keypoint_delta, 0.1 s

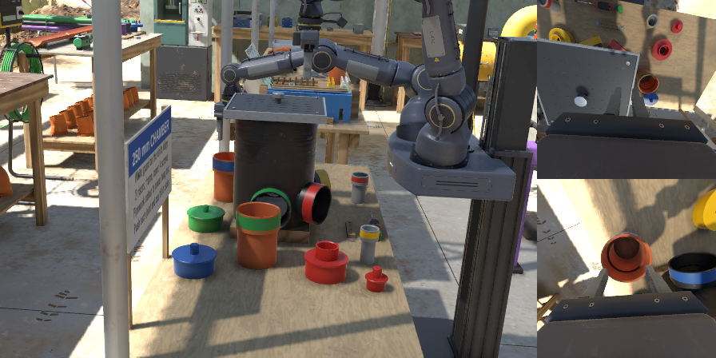R -108 540 2162, 0 100 1, 95 0 -32, 68. L 118 252 1776, 0 100 -1, -1 -1 -100, 18. Base. Camera 1420, 1 30 95, 100 -4 0

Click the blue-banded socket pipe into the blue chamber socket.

R500536500500500499500499498 L500500500 B500500500
